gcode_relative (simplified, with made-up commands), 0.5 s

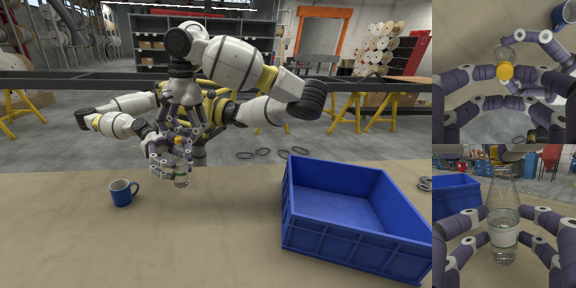R 579 345 189, 26 95 -17, 97 -26 1, 51, tips 29 -39 234, 29 38 234, -29 39 234, -29 -41 235. L 549 346 297, 1 0 -100, 8 -100 0, 25, tips 29 26 211, 29 -24 212, -29 -11 206, -29 11 207. Camera 1066 813 631, -76 -47 -45, -54 84 3

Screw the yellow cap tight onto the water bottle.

T1 G91 G1 X0.0 Y0.0 Z0.0 A0.0 B0.0 C0.0 S36.0
T2 G91 G1 X10.1 Y22.8 Z-0.7 A0.1 B0.3 C-48.0 S9.9
